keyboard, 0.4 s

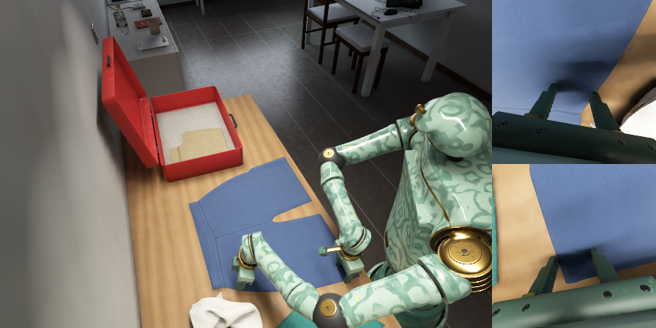R 284 1066 562, -1 100 0, -24 0 97, 55. L -66 1064 543, -26 96 2, -1 1 -100, 55. Base. Camera 1080, -3 70 72, 100 4 0

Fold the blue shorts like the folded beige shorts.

R> a1 r3 x4 L> r1 w1 x4
